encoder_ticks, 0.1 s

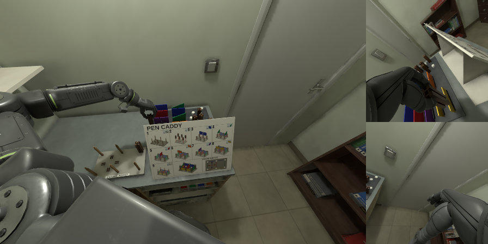R joints -23 134 45 94 111 -68 36, 527 -266 562, 0 0 -100, 100 0 0, 81, tips 13 -10 103, 18 89 104, 3 90 105, -11 90 102, -24 88 86. L joints 104 83 -120 103 112 -44 -41, 466 361 216, 0 1 -100, -66 75 1, 19, tips 13 -22 104, 20 -53 106, 5 -54 105, -8 -34 48, -18 -34 44. Torso joints 931. Base. Head 23 49. Camera 127 29 678, 61 26 -75, 39 -92 0
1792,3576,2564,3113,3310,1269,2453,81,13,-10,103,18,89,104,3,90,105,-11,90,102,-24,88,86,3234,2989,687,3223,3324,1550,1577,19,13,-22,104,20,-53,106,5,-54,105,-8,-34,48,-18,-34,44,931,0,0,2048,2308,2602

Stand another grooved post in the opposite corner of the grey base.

1794,3573,2564,3115,3309,1269,2453,81,13,-10,103,18,89,104,3,90,105,-11,90,102,-24,88,86,3236,2991,688,3226,3322,1549,1579,4,14,-37,100,18,-45,103,5,-47,102,-8,-35,48,-18,-34,44,931,11,-15,2103,2309,2602
